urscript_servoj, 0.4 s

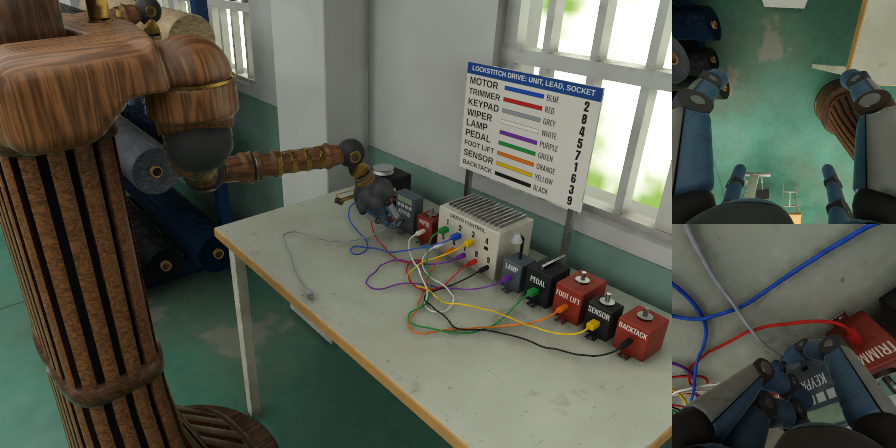R joints -70 62 90 91 -62 -63 -16, 773 -49 838, 42 -18 -89, 90 -4 43, 0, tips 0 32 125, 14 0 167, -1 -29 69, -14 -1 167. L joints 107 95 -76 116 101 -100 142, 400 650 1162, 0 0 -100, 67 -74 0, 195, tips 0 110 179, 110 0 179, 0 -110 179, -110 0 179. Torso joints 342. Base. Camera -351 -1149 1640, 57 69 -45, 77 -64 -2
servoj([-1.2188, 1.0754, 1.5711, 1.5947, -1.0860, -1.1081, -0.2860]) # right
rq_move(255) # right
set_thumb([0.000, 0.032, 0.125]) # right
set_index([0.014, 0.000, 0.167]) # right
set_middle([-0.001, -0.029, 0.069]) # right
set_ring([-0.014, -0.001, 0.167]) # right
servoj([1.8659, 1.6609, -1.3348, 2.0179, 1.7561, -1.7386, 2.4853]) # left
rq_move(0) # left
set_thumb([0.000, 0.110, 0.179]) # left
set_index([0.110, 0.000, 0.179]) # left
set_middle([0.000, -0.110, 0.179]) # left
set_ring([-0.110, 0.000, 0.179]) # left
set_torso([0.342])
set_base([0.000, 0.000, 0.0000])

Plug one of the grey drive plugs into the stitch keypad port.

servoj([-1.1774, 1.0931, 1.5552, 1.5451, -1.1275, -1.1275, -0.2490]) # right
set_thumb([0.000, 0.033, 0.124]) # right
set_index([-0.001, 0.000, 0.157]) # right
set_middle([0.001, -0.026, 0.059]) # right
set_ring([0.001, 0.000, 0.157]) # right
servoj([1.8669, 1.6609, -1.3344, 2.0184, 1.7567, -1.7389, 2.4850]) # left
set_base([0.000, 0.000, -0.0001])
